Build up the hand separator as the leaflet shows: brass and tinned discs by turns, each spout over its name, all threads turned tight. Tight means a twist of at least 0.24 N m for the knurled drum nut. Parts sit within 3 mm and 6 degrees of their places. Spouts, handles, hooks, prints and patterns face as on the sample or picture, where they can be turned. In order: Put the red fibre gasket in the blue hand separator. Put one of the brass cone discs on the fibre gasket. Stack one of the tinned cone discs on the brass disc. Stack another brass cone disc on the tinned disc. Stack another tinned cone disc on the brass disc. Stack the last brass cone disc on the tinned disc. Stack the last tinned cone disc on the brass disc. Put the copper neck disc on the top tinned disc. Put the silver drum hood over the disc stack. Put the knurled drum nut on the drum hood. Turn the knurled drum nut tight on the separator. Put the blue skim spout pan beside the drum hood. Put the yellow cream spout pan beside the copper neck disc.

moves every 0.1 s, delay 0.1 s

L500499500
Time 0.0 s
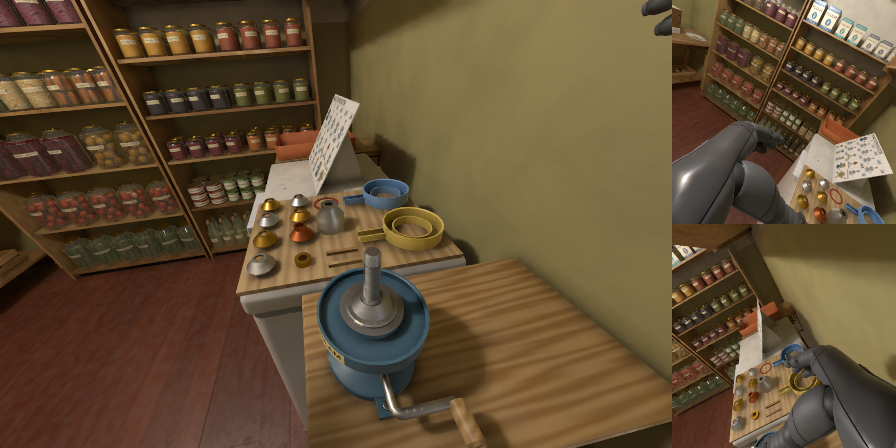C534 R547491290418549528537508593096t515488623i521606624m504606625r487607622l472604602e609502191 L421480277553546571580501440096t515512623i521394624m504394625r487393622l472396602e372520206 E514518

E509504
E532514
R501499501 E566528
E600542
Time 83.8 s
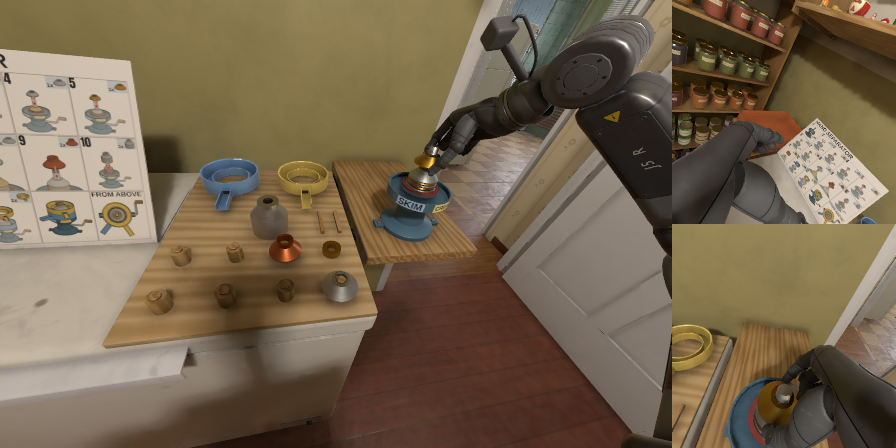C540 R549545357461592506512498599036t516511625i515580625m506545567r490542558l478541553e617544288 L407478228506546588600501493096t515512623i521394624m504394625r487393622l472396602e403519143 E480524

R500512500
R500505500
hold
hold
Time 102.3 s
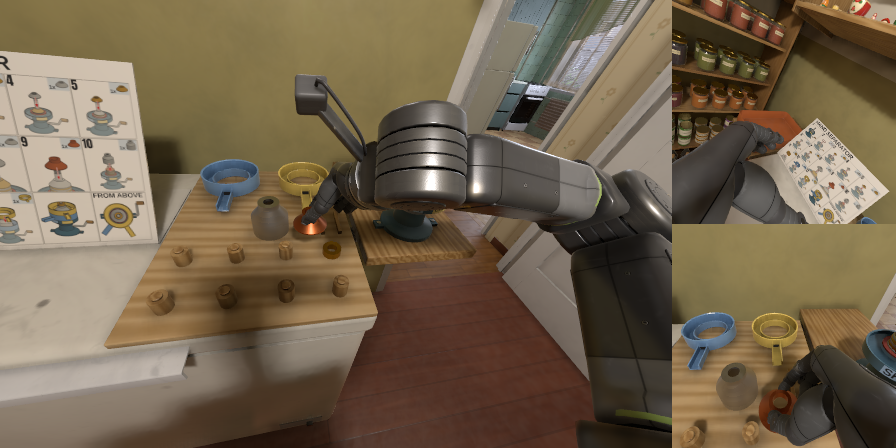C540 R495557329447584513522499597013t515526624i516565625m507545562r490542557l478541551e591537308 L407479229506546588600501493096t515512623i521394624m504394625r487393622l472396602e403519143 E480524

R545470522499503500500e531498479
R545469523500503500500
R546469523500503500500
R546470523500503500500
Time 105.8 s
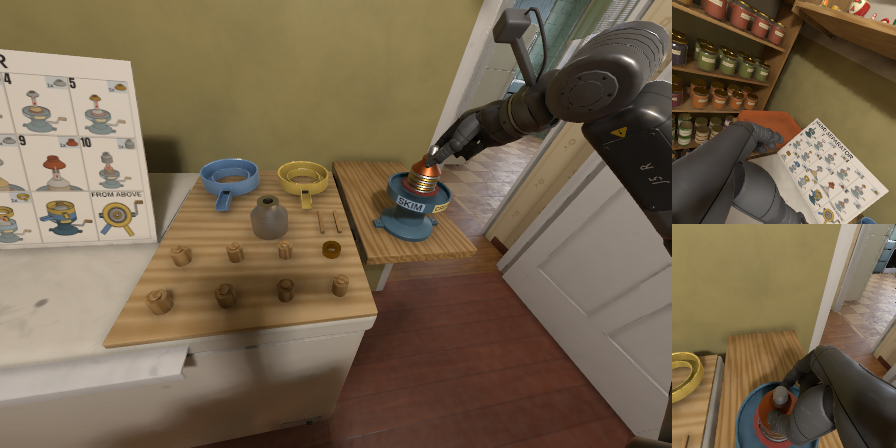C540 R549542357450585518534500594013t515526624i516565625m507545562r490542556l478542551e619545286 L407478229506546588600501493096t515512623i521394624m504394625r487393622l472396602e403519143 E480524

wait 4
R500499500t501506499i501494499
Rt500499500i500499500
Ri500501500
Rt500498500i500501500
R500497499t500499500i500502500
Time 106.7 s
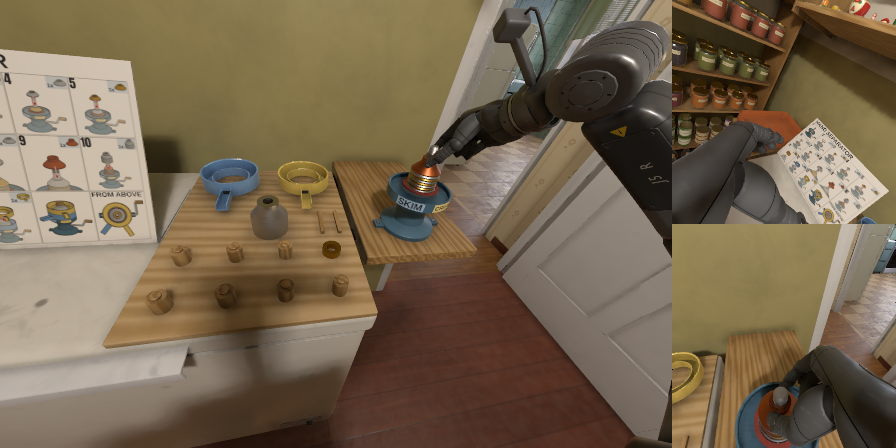C540 R549542357450585518534500594016t515525624i515566625m507545562r490542556l478542551e619545286 L407478229506546588600501493096t515512623i521394624m504394625r487393622l472396602e403519143 E480524

R500494499t500498500i500503500
R499489499t500492500i500509500m500499504r500500503l501498503
R497486499t500487500i500514500m500499506r500499503l500499503
R491481498t501487500i500514500r500498507l500499503
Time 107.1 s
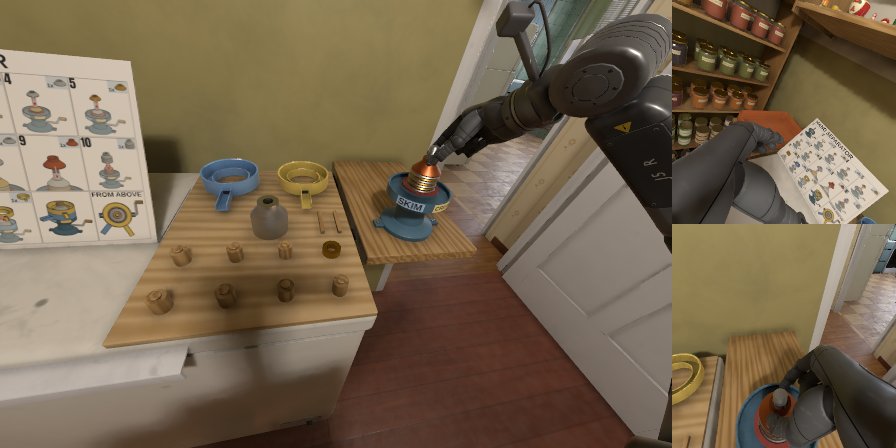C540 R549540357450585518534500594020t515522624i515570625m507544563r490542556l478542551e618544287 L407478229506546588600501493096t515512623i521394624m504394625r487393622l472396602e403519143 E480524

R483478497500499500500t500492500m500500506l501497504
R471483494m500500506l501498504
R460494491500498501500t500499500r500500502e482487515
R451505489500498501500r500500502e482489515
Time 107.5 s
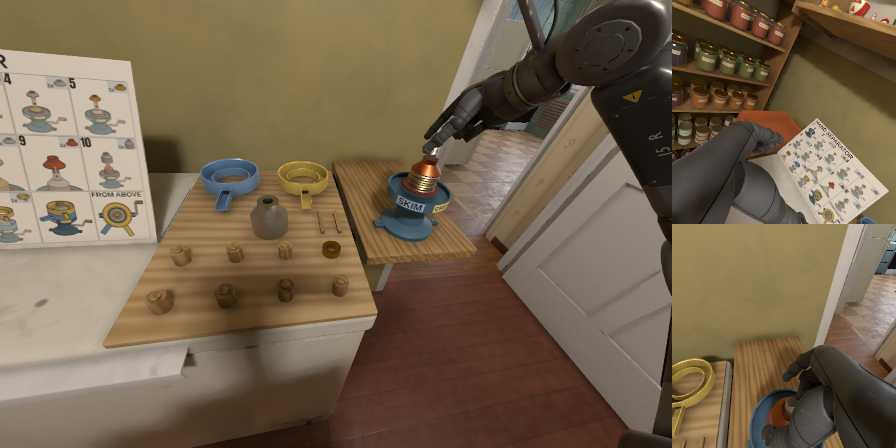C540 R543533356450585518533500594039t515510624i515584625m507544571r490540563l479539556e613540291 L407478229506546588600501493096t515512623i521394624m504394625r487393622l472396602e403519143 E480524

R446511488501497501500m500500501r500500502l501500502
R445514487501497501500r500500502
R445515487l500500502
R444515487500498501500
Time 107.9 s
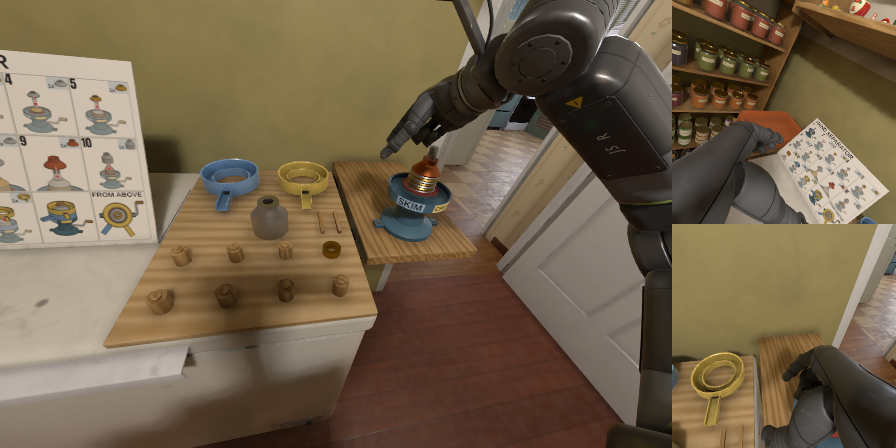C540 R520537351448584517529499596039t515509624i515584625m507544574r490540566l479539559e603536300 L407479229506546588600501493096t515512623i521394624m504394625r487393622l472396602e403519143 E480524

R443516488500497501500
R444515488500497501500
R445515488501497501500e463494518
R446514487501498501500e461493516
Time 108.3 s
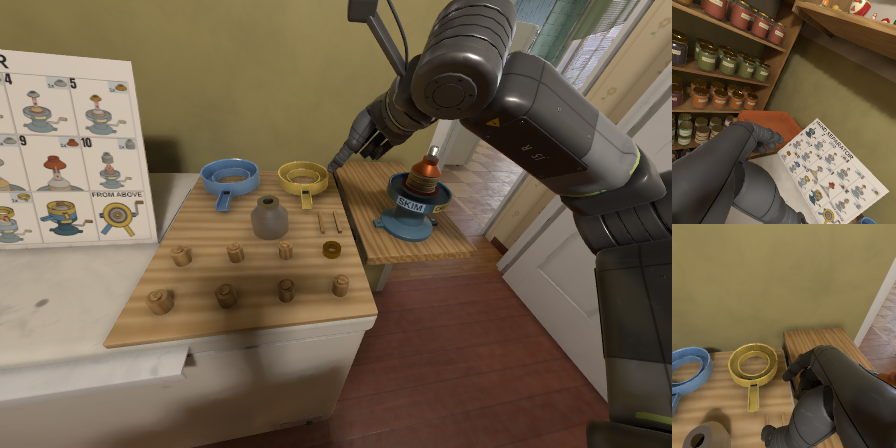C540 R501543346447583515527500596039t515509624i515584625m507544574r490540566l478539560e592535306 L407479229506546588600501493096t515512623i521394624m504394625r487393622l472396602e403519143 E480524

R447515487501498501500
R452518489500498501500
R460522491500498501500
R474522494
